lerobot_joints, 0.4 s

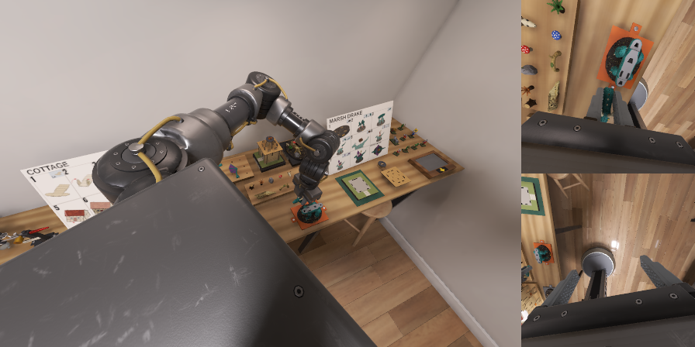R joints 131 33 -122 104 -75 30 156, 513 -281 449, 0 0 -100, 0 -100 0, 110. L joints 81 32 -108 109 -70 -14 -27, 448 216 130, 0 -1 -100, -22 -98 1, 18. Torso joints 922. Base. Head 50 53. Camera 98 56 760, 39 47 -80, 77 -64 0
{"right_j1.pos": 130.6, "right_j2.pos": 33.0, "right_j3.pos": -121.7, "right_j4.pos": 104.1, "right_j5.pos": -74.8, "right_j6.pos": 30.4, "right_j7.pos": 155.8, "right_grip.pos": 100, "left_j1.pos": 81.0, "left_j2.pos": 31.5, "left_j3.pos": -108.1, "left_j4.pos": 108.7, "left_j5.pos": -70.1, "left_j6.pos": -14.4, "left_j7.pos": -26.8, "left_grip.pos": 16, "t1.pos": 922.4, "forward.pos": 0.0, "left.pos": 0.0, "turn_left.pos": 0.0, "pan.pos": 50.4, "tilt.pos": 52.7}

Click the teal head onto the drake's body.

{"right_j1.pos": 130.6, "right_j2.pos": 33.0, "right_j3.pos": -121.6, "right_j4.pos": 104.1, "right_j5.pos": -74.8, "right_j6.pos": 30.4, "right_j7.pos": 155.8, "right_grip.pos": 100, "left_j1.pos": 77.9, "left_j2.pos": 26.9, "left_j3.pos": -109.0, "left_j4.pos": 104.3, "left_j5.pos": -68.0, "left_j6.pos": -16.6, "left_j7.pos": -32.5, "left_grip.pos": 0, "t1.pos": 922.4, "forward.pos": -0.1, "left.pos": 0.0, "turn_left.pos": 0.0, "pan.pos": 50.4, "tilt.pos": 52.7}
